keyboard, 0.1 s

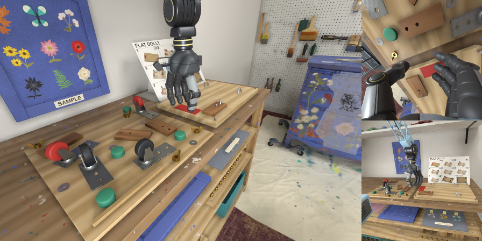R 7 236 565, 1 100 0, -44 0 90, 61, tips 0 -43 176, 30 41 178, 0 41 178, -30 40 178. Base. Camera 321, -2 48 88, 100 4 0

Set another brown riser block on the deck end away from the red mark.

> a26 s14 e5 x1
